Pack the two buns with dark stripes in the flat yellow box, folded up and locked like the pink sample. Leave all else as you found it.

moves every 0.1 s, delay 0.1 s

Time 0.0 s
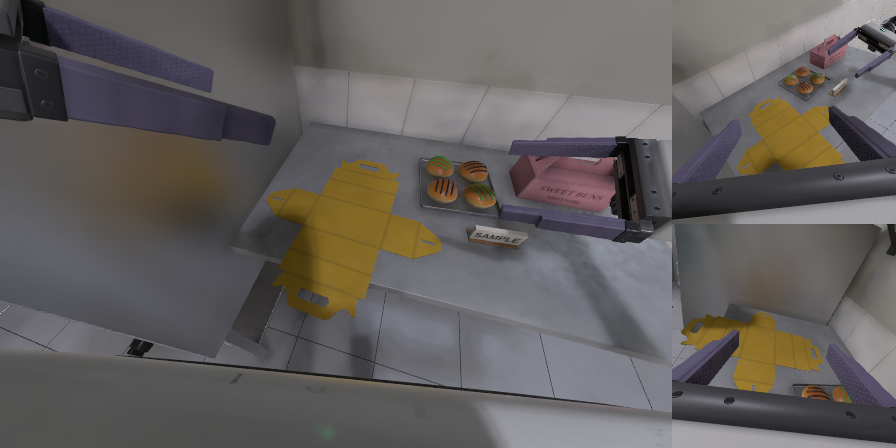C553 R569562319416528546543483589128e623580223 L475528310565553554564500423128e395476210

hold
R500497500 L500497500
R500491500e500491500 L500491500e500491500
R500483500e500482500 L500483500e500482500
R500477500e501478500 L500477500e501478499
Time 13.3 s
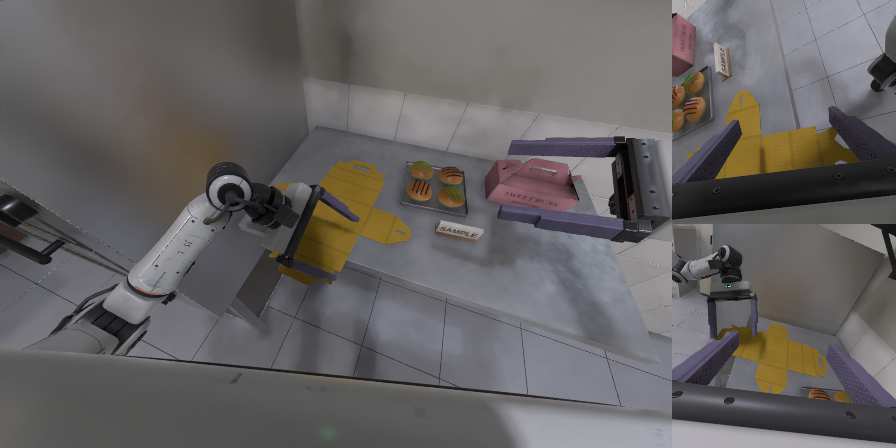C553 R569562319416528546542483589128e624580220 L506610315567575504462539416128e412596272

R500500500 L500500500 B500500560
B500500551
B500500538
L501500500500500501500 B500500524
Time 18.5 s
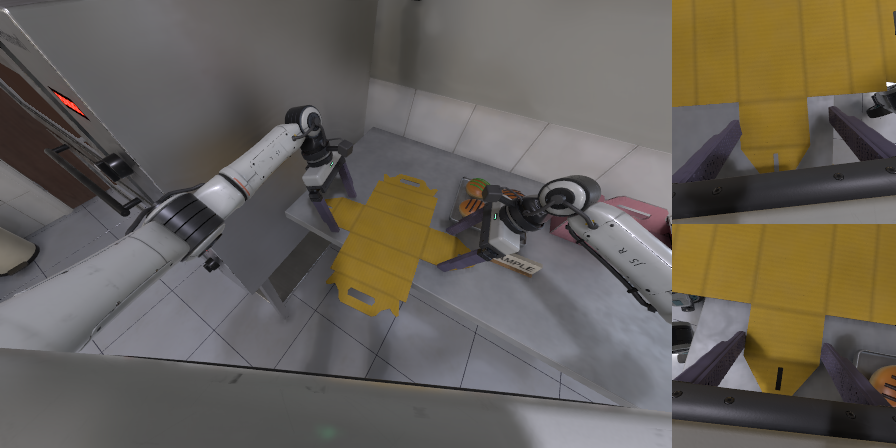C553 R575630325466593516543500590111e623575244 L507627354534593485462500408128e443570301

L500514500
R500501499 L500508500
R500501500
hold
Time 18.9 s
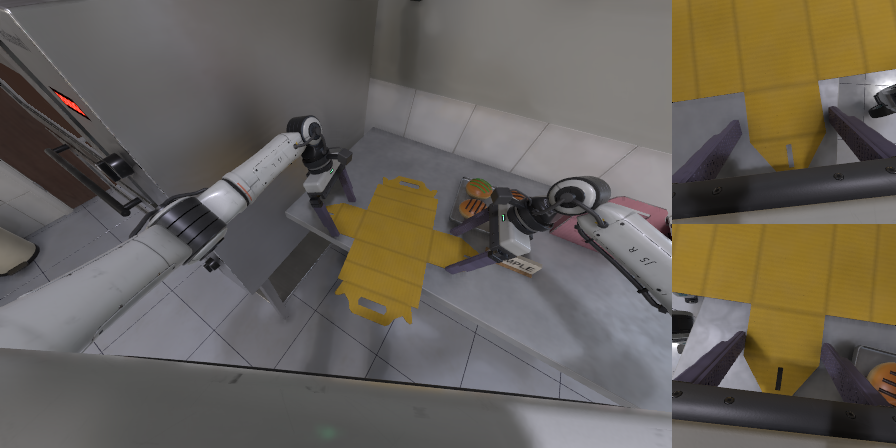C553 R577630325465593515538500592111e624573244 L507631354535593485462500408128e444572300

L500503500500500500481
hold
hold
hold
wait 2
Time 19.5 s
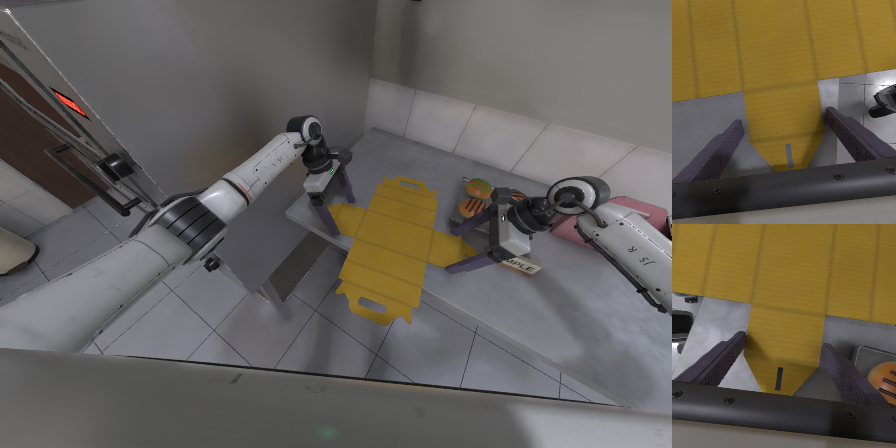C553 R577630325465593515539500592111e624573244 L507631354534593485462500408111e444572300

hold
L500503500500500500497
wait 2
R499498500497500494500 L501499500503500506500
R499496500495500487500 L501495500505500512500e510497501
R497495501494500486500 L503493500506500514500
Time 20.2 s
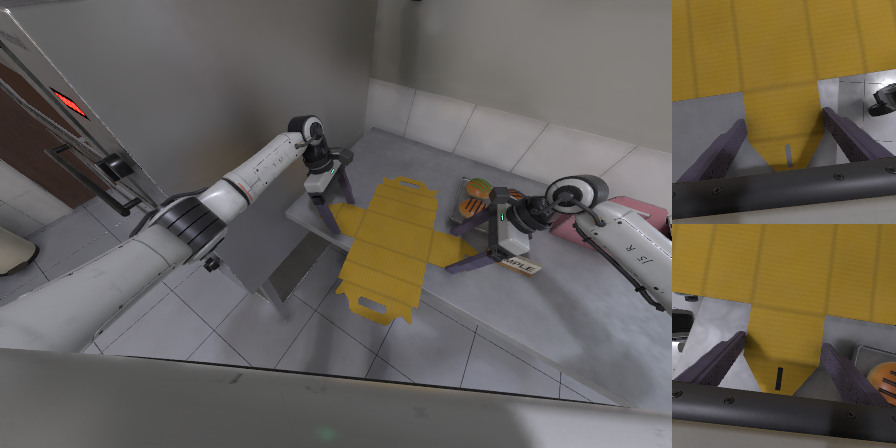C553 R577630325469594513539500592111e623573246 L507631354531594487462500408111e445571300

R496494502495500488500 L504493499506500513500
R495492503497500493500 L505491498503500507500
R494490503499499498500 L506489497501500502500
R492488503 L508487496
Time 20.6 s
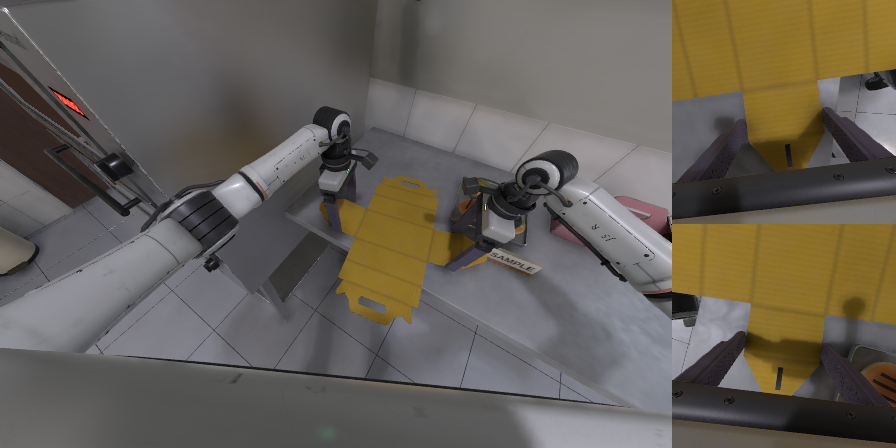C553 R576627325487599506539500592111e619573255 L507628354512599495462500408111e450569301

R491486503 L510485496
R489486504500500501500 L511485496
R488486504 L512486495
R488488504501500502500 L512488495499500498500
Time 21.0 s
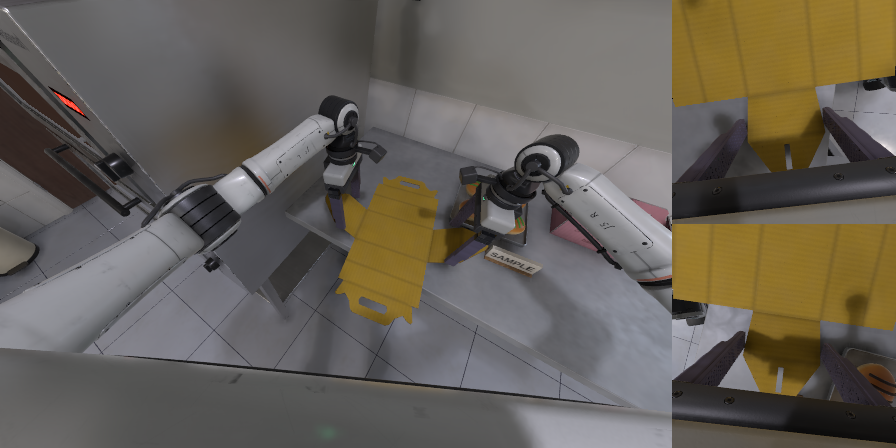C553 R574622326488599505539500592111e617572259 L510622353512599495462500408111e451566302

R489491504 L511490495
R491494504 L509493496499500498500
R494497503501499502500 L506496498499500498500
R500500500502499506500 L500499498498499495500
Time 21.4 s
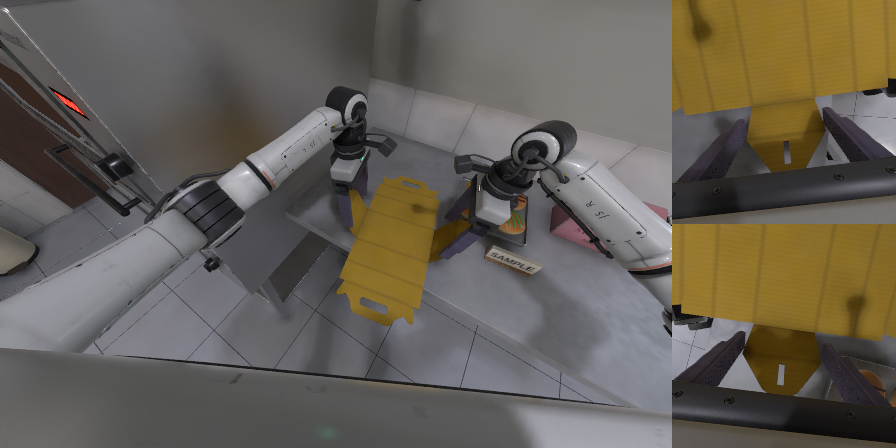C553 R569617328487599506539500592111e615571262 L515618351514599495462500408111e453565302

R506502496503498509500 L496502495496498491500
R512506493504496513500 L492505492495496487500
R516508492505494515500 L491507488495494485500
R520509493505492515500 L493508485495493485500e471533482
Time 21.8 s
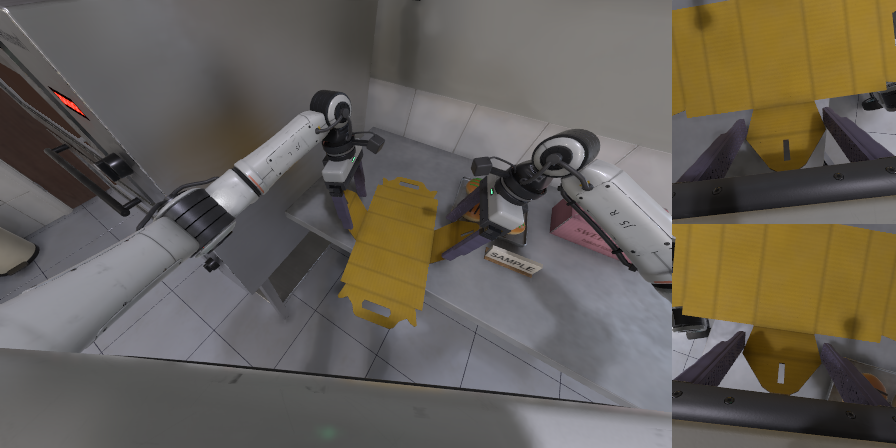C553 R572618327474596510535500594111e620571254 L514618348526596490465500406111e447570301

R521509495504492515500 L495509483496492486500e475533478
R518508498503493513500e504503484 L497509485497493488500
R513506499502496509500 L498507490498495491500
R507504499501498504500 L499504495499498495500
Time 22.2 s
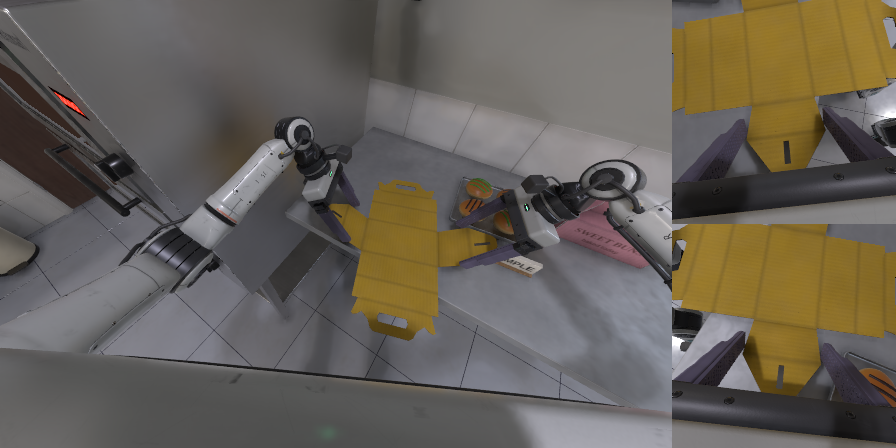C553 R580622325452587512524500597111e625571243 L511622342548587488476500403111e435583292

hold
L500500500500500500500
hold
R500500501500500500513 L500500500500500500513
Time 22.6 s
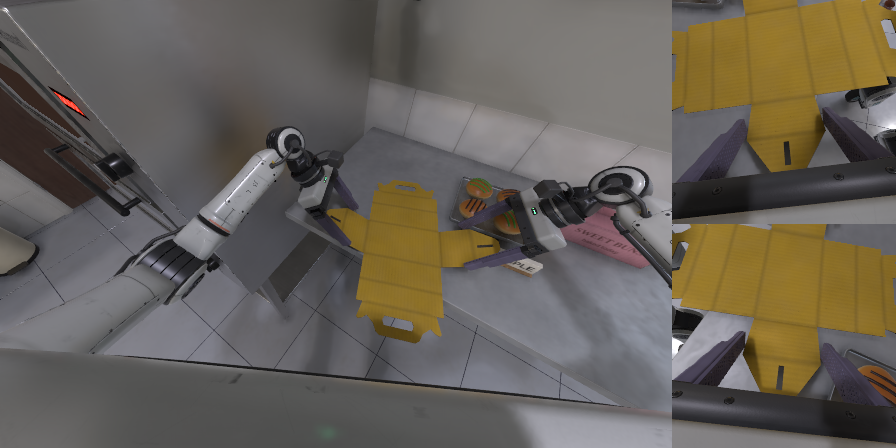C553 R582623324448585512522500598111e625572242 L511623340552585489478500402111e433586290

hold
R500499500
hold
R500500500
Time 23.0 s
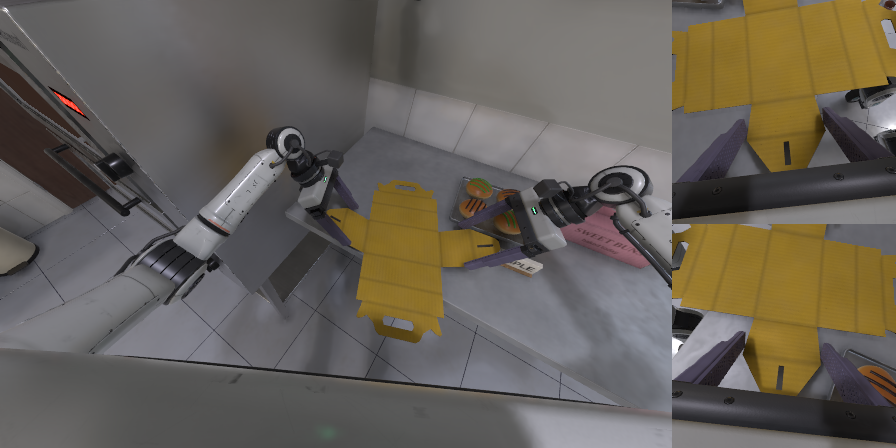C553 R582623324448585512522500598111e625572242 L511623340552585489478500402111e433586290

hold
R500498500500500501500 L500501500
R500483500501500506500 L502506499
R500469498504500512460 L504512499
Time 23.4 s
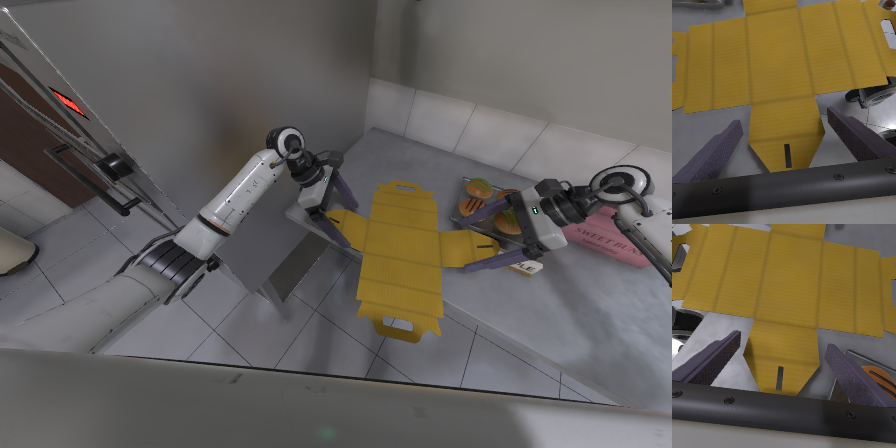C553 R582621324447584512522500598124e625572242 L511623340552585489478500402124e433586290

R497470489509500512460 L505513499
R493478481512499509460 L505512499
R494487486508499505500 L503507499
R497495496503500503460
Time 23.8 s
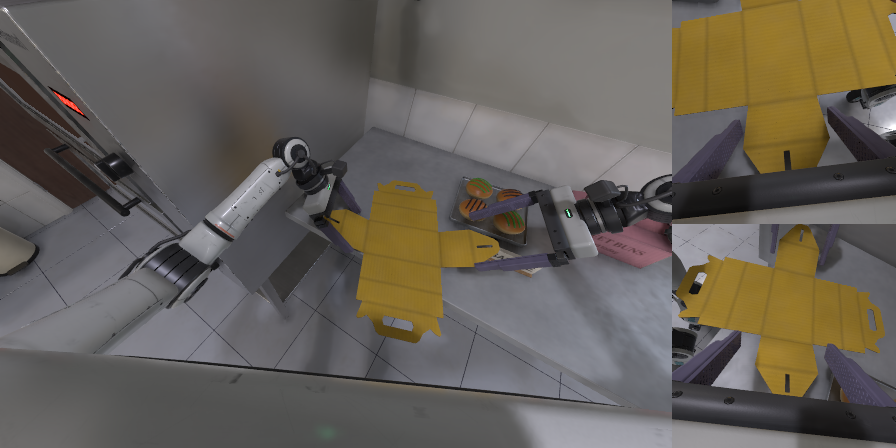C553 R580610319435573522522490597111e630567232 L513628340552585488478500402124e434587289

R499500501500500501475
L500501500500500500485
L500500500
hold
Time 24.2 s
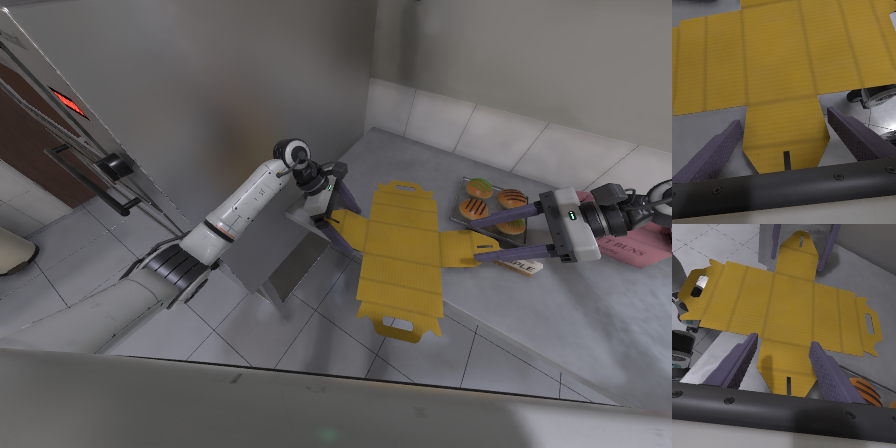C553 R580609319434572523522489597075e631567229 L513629340552585489478500402124e434587289

hold
hold
L500500500500500500497
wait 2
R497500489503500501500 L500498500496500501500
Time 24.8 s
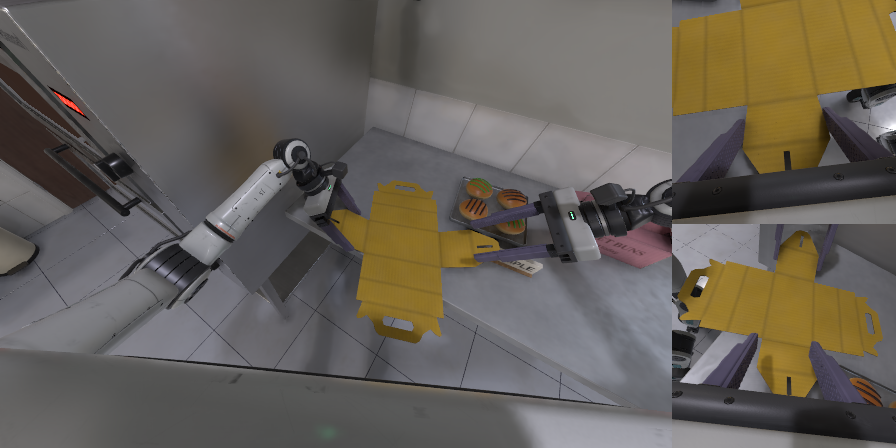C553 R580609319434572523522490597075e630567229 L513629340552585489478500402111e434587289

R495500479506500501500e510479470 L500497501493500502500
R494499475506499501500e509478467 L500496501492500502500
R492499475506499502500e502491468 L500496501491500502500
R491500474507499502500e493511464 L500496502491500502500
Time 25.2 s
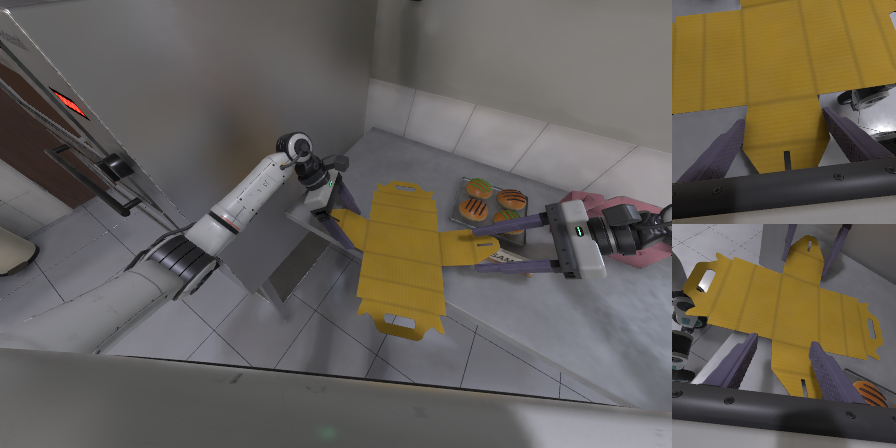C553 R578609312433569527522483596075e633560219 L513628340550584481478492403111e437584292

R491501472507499502500e484527461 L501496502491499503500
R492505473507499502500e480528462 L501496502490499503500
R491516478507499501500e479524467 L501496502490500502500
R488525485506499501500 L500497502492500502500
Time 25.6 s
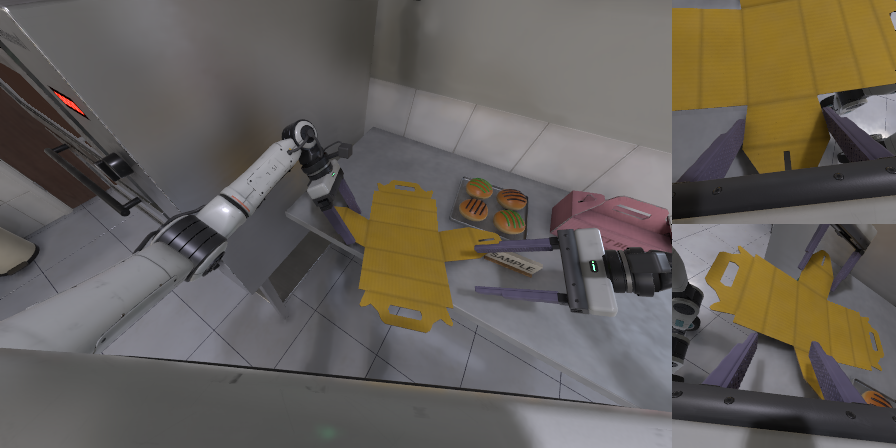C553 R574609300431564534521473594075e628568203 L514625341548582469479477405111e444577297

R483525494505499501500 L500499501495500502500
R478520501 L500500500
R473510506501500500500
R474503506499500500500 L500502499502500500500
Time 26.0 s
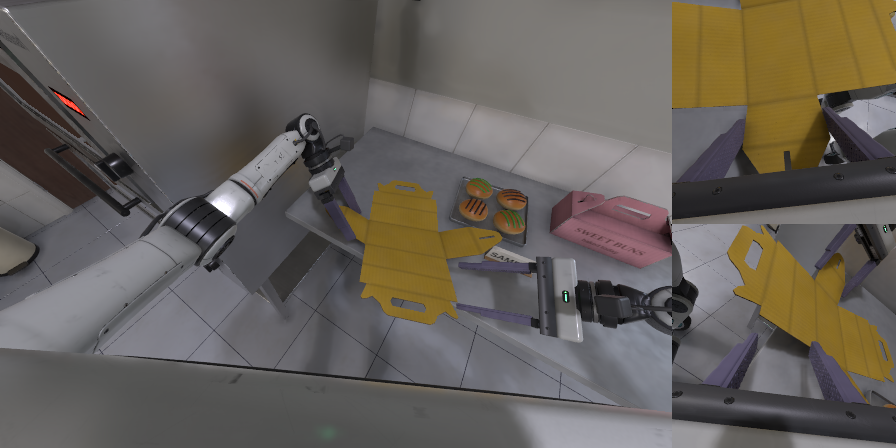C553 R566620297430560538521466592075e621576197 L514624341546580463479469407111e448572300

R485503503492500502500 L499504498507500499500
R496506500487500503500 L499506498511500498500
R500507499485500503500 L499507497512500497500
R500507499485500503500 L499506497512500497500
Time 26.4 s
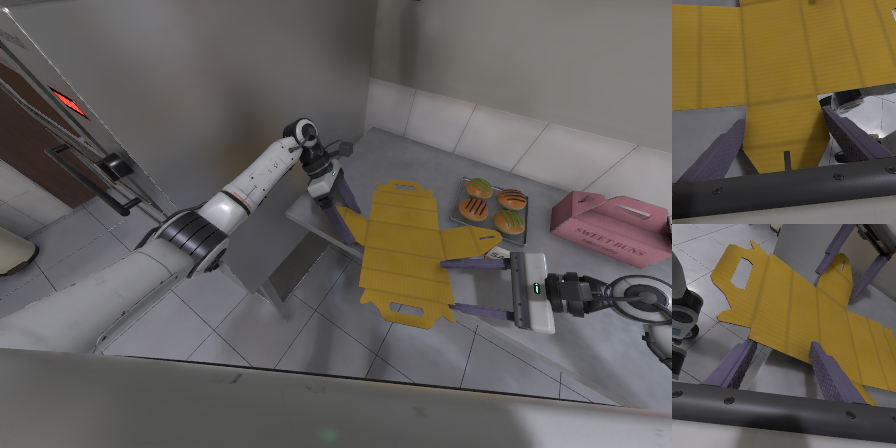C553 R559622298428562532521476595075e623576204 L513626341548583471479479404111e442578296

R500507499485500503500 L500507497512500497500
R499507499487500503500 L500506498511500498500
R499504499
R499501499498501500500 L501501500501500500500
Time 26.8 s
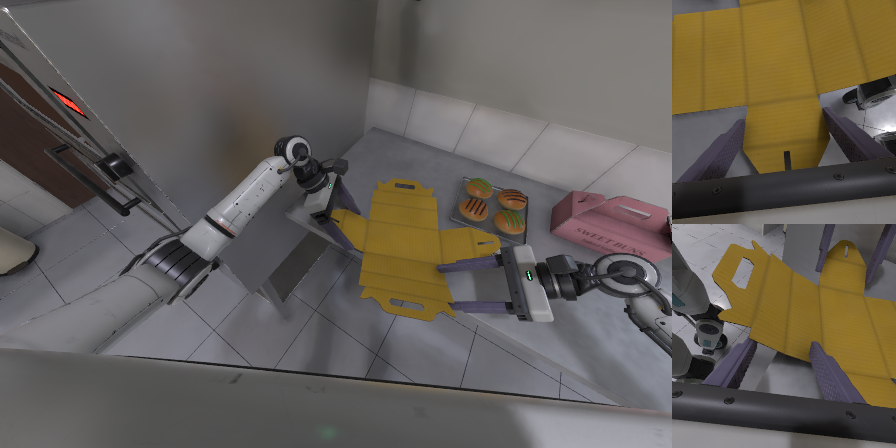C553 R559625298425564518522498598075e625576213 L513628340551585488479499402111e434587289

hold
R500500500499500500460
R500500500500500500460
R500500500500500500460
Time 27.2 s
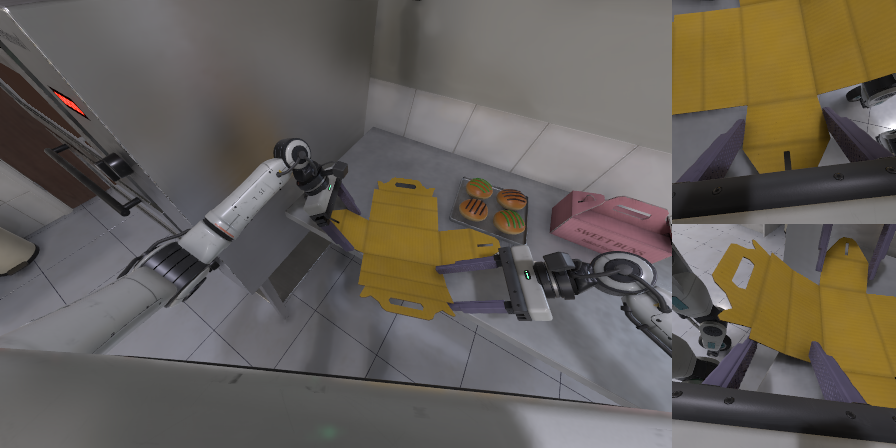C553 R559625298425564517522500598075e625576213 L513629340551585489478500402111e434587289

hold
hold
R500501500499500500460
R500502501499500500464
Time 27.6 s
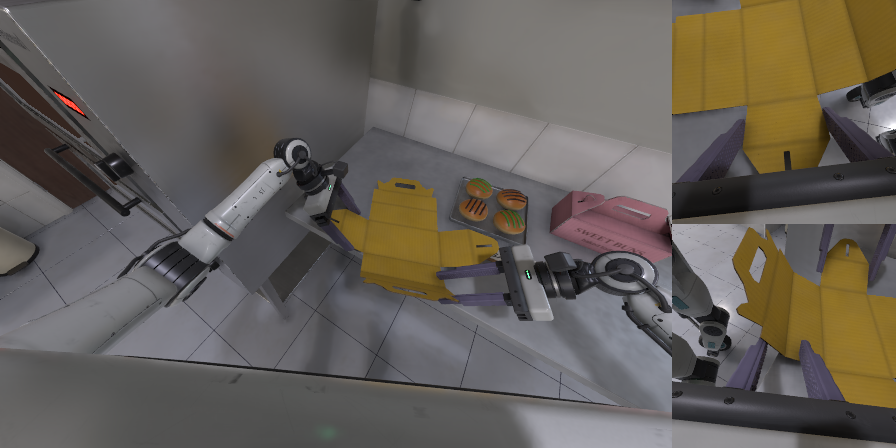C553 R559625298425564517522499598036e625576213 L513629340551585489478500402111e434587290

hold
hold
R500501501500501500500
hold
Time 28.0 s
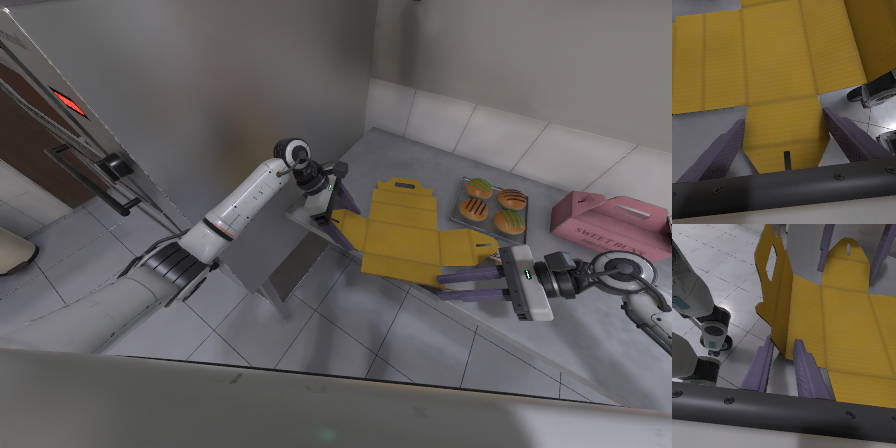C553 R559625297425564516521500598017e625576213 L513629340551585489479500402111e434587289

R499500500
hold
hold
R500500501492500501500
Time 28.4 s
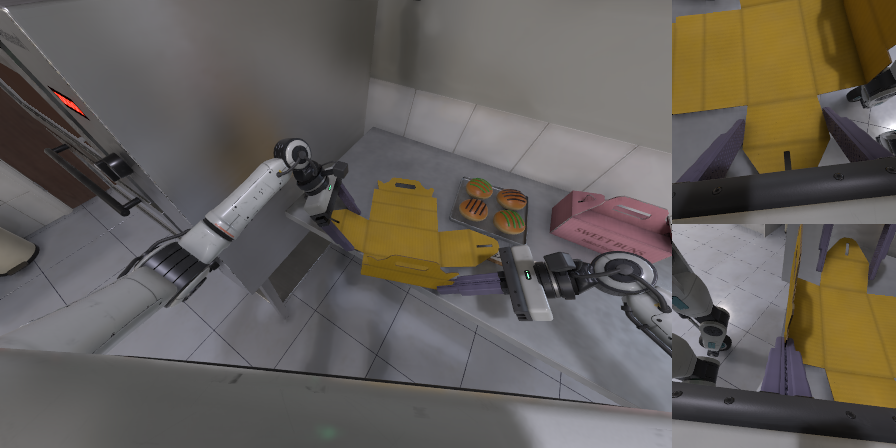C553 R559625298425564517522500598001e625576213 L513629340551585489478500402111e433587289

R500499501483500502500
R500498502480500503500
R500497502481500503500
R500492504481500502500
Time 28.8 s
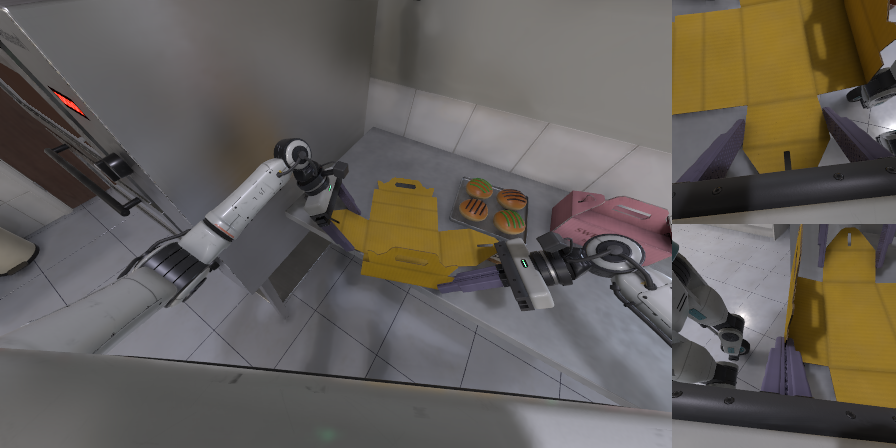C553 R559624298423564504521520596001e625578222 L513629340551585489478500402111e433587289

R501487508481499502500
R502482514481499502500
R504479521482500503500
R506479529482500503500
